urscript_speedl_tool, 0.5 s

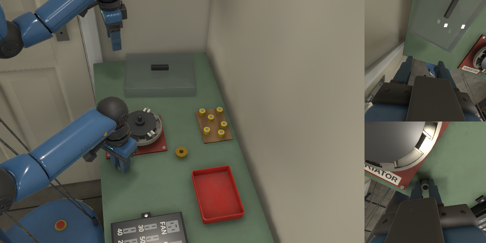R -142 892 587, 0 100 0, 83 0 -55, 19. L -191 746 960, 0 100 0, 33 0 -94, 60. Base. Camera 908, 3 76 64, 100 -3 0

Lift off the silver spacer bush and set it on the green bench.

speedl(in_tool([0.000, 0.000, -0.002, 0.00, 0.00, 0.00]), a=5) # right
rq_move(163) # right
speedl(in_tool([0.000, 0.000, 0.000, 0.00, 0.00, 0.00]), a=5) # left
rq_move(92) # left
set_base([0.000, 0.000, 0.000])
